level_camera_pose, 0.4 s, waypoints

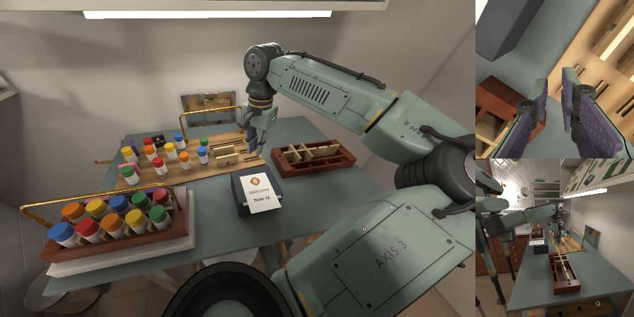R 60 331 403, 1 100 0, -77 0 64, 15. Base. Head -8 43. Camera 420, 0 68 73, 100 0 0
R515583351501600500423500564015 B500500500 E500500

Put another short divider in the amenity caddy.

R491583350500600500462500593015
